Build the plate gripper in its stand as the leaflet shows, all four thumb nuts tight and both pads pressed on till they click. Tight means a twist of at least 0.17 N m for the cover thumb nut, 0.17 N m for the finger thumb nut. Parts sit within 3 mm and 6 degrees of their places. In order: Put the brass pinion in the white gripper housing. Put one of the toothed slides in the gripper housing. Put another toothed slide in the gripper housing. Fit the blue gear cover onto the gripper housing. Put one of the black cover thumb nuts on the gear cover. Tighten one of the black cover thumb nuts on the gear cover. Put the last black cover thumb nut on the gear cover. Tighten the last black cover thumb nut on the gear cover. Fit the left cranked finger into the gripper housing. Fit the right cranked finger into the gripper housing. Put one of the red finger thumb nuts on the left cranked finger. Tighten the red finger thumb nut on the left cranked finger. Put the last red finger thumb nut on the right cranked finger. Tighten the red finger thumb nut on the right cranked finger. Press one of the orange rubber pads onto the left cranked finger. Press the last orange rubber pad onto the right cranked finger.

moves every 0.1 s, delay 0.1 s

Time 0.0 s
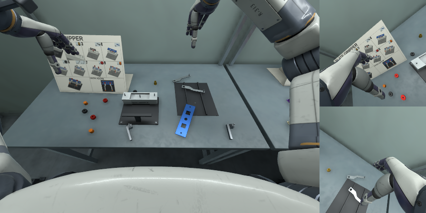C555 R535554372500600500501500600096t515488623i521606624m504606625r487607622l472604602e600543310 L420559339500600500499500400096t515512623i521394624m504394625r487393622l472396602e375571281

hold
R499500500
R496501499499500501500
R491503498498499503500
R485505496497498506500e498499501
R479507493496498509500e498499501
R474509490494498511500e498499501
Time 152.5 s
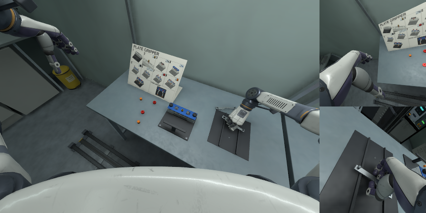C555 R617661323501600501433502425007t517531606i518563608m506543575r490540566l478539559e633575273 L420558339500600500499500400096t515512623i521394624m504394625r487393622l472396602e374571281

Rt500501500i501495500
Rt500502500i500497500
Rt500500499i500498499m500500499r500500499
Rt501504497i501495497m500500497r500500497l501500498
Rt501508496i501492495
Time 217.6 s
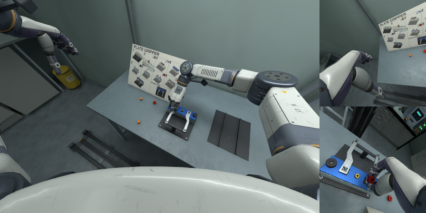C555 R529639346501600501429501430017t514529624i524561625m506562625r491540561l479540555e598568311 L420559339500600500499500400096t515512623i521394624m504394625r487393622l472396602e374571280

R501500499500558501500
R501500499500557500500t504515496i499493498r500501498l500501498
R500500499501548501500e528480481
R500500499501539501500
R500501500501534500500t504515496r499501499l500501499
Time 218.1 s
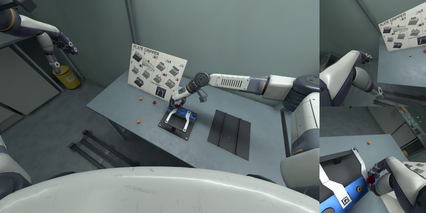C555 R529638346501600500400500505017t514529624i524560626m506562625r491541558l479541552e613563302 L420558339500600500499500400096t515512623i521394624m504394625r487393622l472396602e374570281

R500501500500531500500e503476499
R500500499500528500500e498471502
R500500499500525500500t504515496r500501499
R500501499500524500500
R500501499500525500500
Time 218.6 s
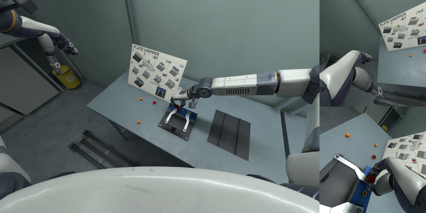C555 R529639346500600500415500552017t514529624i524561626m506562625r490542557l478542551e615552301 L420559339500600500499500400096t515512623i521394624m504394625r487393622l472396602e374571280

R500501499500531500500
R500501499501539499500e499530499
R500501500501546499500t505515496i498492497r500501499
R500501500501552499500e482526513
R500501500501556500500
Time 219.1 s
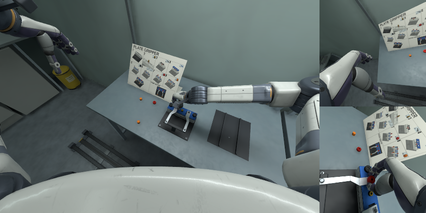C555 R529638346500600500463500593017t515530624i524561626m506562625r490542556l478542551e615563300 L420559339500600500499500400096t515512623i521394624m504394625r487393622l472396602e374570280

R499501500501558500500e460522525
R499501500500558499500
R499500499500558499500
R499500499500558499500e454518519
R499501499499558499500e453499521
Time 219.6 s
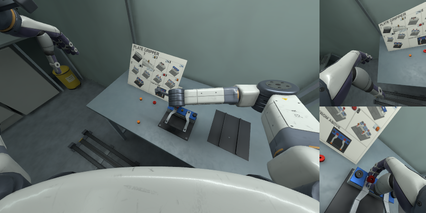C555 R529639346499600501558500582017t516530624i524562626m506562625r490543556l478542551e598575310 L420559339500600500499500400096t515512623i521394624m504394625r487393622l472396602e374570280

R499500499499551499500t502513496i498489497e458485520
R499500499500531498500
hold
hold
R500498499499500500500t501512497i498490497e498493502
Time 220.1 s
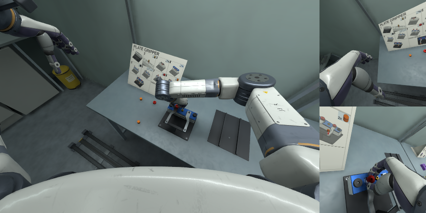C555 R529638346500600501593499537017t517530624i524562626m506562625r490543556l478542551e583573316 L420558339500600500499500400096t515512623i521394624m504394625r487393622l472396602e374570280

R499496499499496500500t500506499i499496499m500497499e500484503
R499492501500478500500t499500500i500501500m500501500e508472502
R499489503500457499500t500498500i500503500m500503500e522469497
R500490502500445499500t500496500i500505500m500505500
R501495500499443500500t500494500i500509500m500507500r500499502l500499501
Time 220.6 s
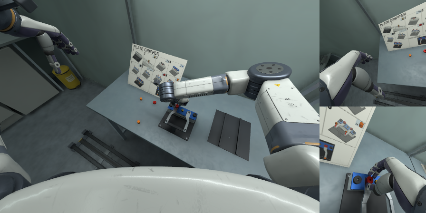C555 R529636346500600501572499569021t516528625i524564626m506564625r490543556l478542551e587564317 L420559339500600500499500400096t515512623i521394624m504394625r487393622l472396602e374570280

R501499500500443500500t499496499i500506499m500505500r500498506l500499503
R501500501500442500500t499498500r500499504l500499503
R500501500500442500500r500498504l501499506e541484474
R500500501500442500500i499499500r500499505l501499505
R500499500500445500500e523475482
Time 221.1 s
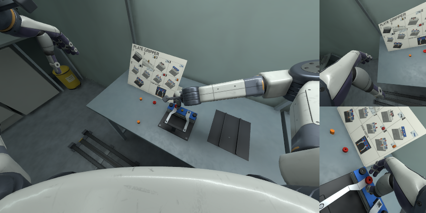C555 R529635346501600500480500598032t515523625i524571625m506570625r490540561l478540556e607556307 L420559339500600500499500400096t515512623i521394624m504394625r487393622l472396602e374571280

R500500500500448501500
R500499502500461501500r500500502l500499501
R500499503500476501500
R500500502500487501500e489478504
R500500501500490501500
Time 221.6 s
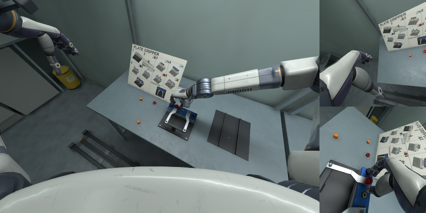C555 R529635346501600500423500564031t515523625i523570625m506570625r490540566l479539559e611543303 L420559339500600500499500400096t515512623i521394624m504394625r487393622l472396602e374571280

R500500500499490500500
R501500500499489500500e480476507
R500501499500489500500
R500501501501490500500e492494503
R499500501501491499500
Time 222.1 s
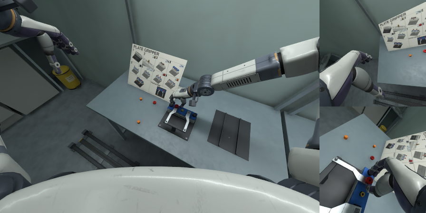C555 R529635346500600500413500549031t515523625i523570625m506570625r490540566l479539559e603531306 L420559339500600500499500400096t515512623i521394624m504394625r487393622l472396602e374570280

R500500500500490500500
R501500500499489500500
R502500500499483500500e525548491
R500500500500473500500e518554493
R500501500500466500500e510555495 Le500501500
